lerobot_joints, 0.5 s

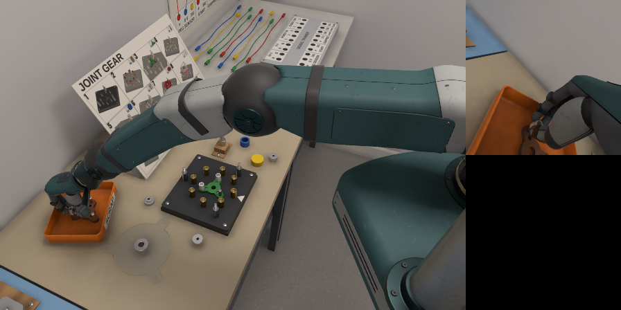R joints -66 88 43 5 0, 364 706 44, 5 11 -99, 41 90 12, 4, tips 15 37 124, 24 56 125, 6 57 125. Torso joints 836. Base. Camera -177 401 733, 69 -11 -72, -15 -99 1
{"j1.pos": -65.6, "j2.pos": 88.1, "j3.pos": 43.2, "j4.pos": 5.0, "j5.pos": 0.1, "grip.pos": 5, "thumb_x.pos": 15.5, "thumb_y.pos": 36.7, "thumb_z.pos": 123.7, "index_x.pos": 23.6, "index_y.pos": 55.5, "index_z.pos": 125.1, "middle_x.pos": 6.1, "middle_y.pos": 56.8, "middle_z.pos": 124.8, "t1.pos": 835.8, "forward.pos": 0.0, "left.pos": 0.0, "turn_left.pos": 0.0}

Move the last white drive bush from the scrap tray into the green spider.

{"j1.pos": -65.6, "j2.pos": 86.2, "j3.pos": 45.1, "j4.pos": 5.1, "j5.pos": 0.1, "grip.pos": 0, "thumb_x.pos": 15.9, "thumb_y.pos": 44.2, "thumb_z.pos": 121.3, "index_x.pos": 22.7, "index_y.pos": 51.6, "index_z.pos": 123.7, "middle_x.pos": 6.0, "middle_y.pos": 53.0, "middle_z.pos": 123.1, "t1.pos": 835.8, "forward.pos": 0.0, "left.pos": 0.0, "turn_left.pos": 0.0}
